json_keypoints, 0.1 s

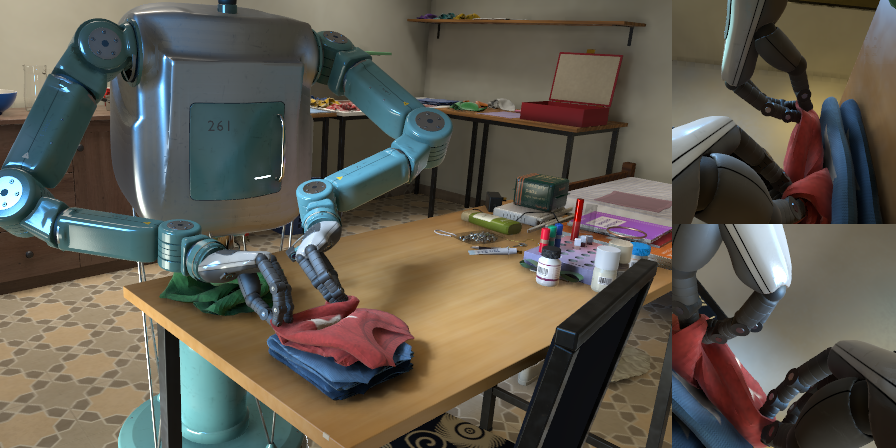R 574 -135 66, 74 11 -66, 61 29 74, 0, tips 16 41 124, 27 52 125, 4 55 125. L 559 -25 67, 74 11 -66, -47 79 -40, 0, tips 16 -42 123, 17 -58 125, 4 -57 124. Base. Camera 1288 -515 440, -80 53 -28, 54 84 4
{"right": {"points": [485.1, -148.2, 145.4, 568.0, -137.7, 58.7, 580.2, -131.9, 73.4], "thumb": [16.2, 40.5, 123.5], "index": [27.0, 52.3, 124.7], "middle": [3.7, 55.5, 125.1]}, "left": {"points": [469.3, -37.6, 146.0, 554.0, -17.0, 62.9, 563.4, -33.0, 71.0], "thumb": [15.8, -41.9, 122.6], "index": [16.8, -57.6, 124.9], "middle": [3.9, -56.6, 124.4]}, "base": [0.0, 0.0, 0.000]}

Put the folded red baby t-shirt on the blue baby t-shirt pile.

{"right": {"points": [484.0, -148.5, 143.6, 566.5, -138.7, 56.4, 578.8, -132.8, 71.0], "thumb": [18.9, 68.8, 109.6], "index": [19.2, 35.8, 116.4], "middle": [4.6, 44.8, 119.6]}, "left": {"points": [468.2, -37.3, 143.6, 551.8, -16.4, 59.6, 561.3, -32.2, 67.4], "thumb": [19.1, -66.5, 110.3], "index": [19.7, -38.0, 116.7], "middle": [4.5, -48.8, 120.3]}, "base": [0.0, 0.1, 0.000]}
